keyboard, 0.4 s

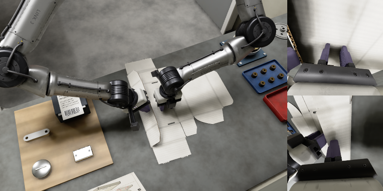R 25 822 451, 55 82 17, -78 58 -24, 0. L 108 852 479, 0 100 0, 96 0 30, 30. Base. Camera 866, 2 85 52, 100 -2 0

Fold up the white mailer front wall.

R> d3 f4 w1 L> x1
